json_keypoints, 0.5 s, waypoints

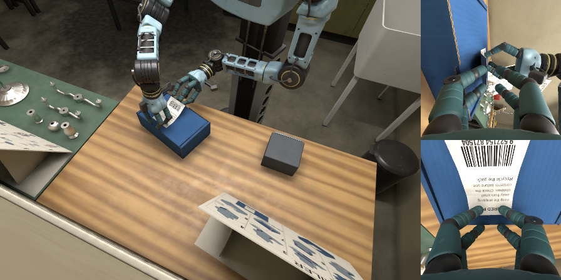R 497 -19 95, 7 0 -100, -2 100 0, 24, tips 19 -20 131, 19 21 131, -19 19 131, -19 -19 131. L 381 -22 120, 98 2 -21, 21 1 98, 14, tips 19 15 131, 19 -15 131, -19 -15 131, -19 15 131. Base. Camera 757 475 776, -40 -36 -84, -67 74 0
{"right": {"points": [489.5, -18.8, 215.1, 497.9, -40.7, 95.4, 496.9, 3.6, 95.4], "thumb": [18.5, -20.0, 131.2], "index": [18.6, 20.5, 131.1], "middle": [-18.6, 19.3, 130.8], "ring": [-18.6, -19.1, 130.9]}, "left": {"points": [263.8, -24.8, 145.2, 384.7, -22.2, 137.1, 377.6, -22.4, 103.6], "thumb": [18.6, 15.3, 131.1], "index": [18.6, -15.2, 131.4], "middle": [-18.6, -15.0, 131.0], "ring": [-18.6, 15.4, 130.8]}, "base": [0.0, 0.0, 0.000]}

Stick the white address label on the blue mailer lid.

{"right": {"points": [489.8, -21.8, 239.5, 492.8, -49.8, 119.4, 491.5, 7.4, 119.7], "thumb": [18.0, -28.1, 132.2], "index": [18.6, 23.4, 132.2], "middle": [-18.6, 20.8, 130.9], "ring": [-18.6, -20.6, 131.0]}, "left": {"points": [228.1, 49.7, 164.3, 353.5, 52.3, 177.3, 337.5, 51.8, 101.6], "thumb": [18.6, 36.6, 131.2], "index": [18.6, -37.1, 131.4], "middle": [-18.6, -37.1, 131.1], "ring": [-18.6, 37.5, 130.9]}}
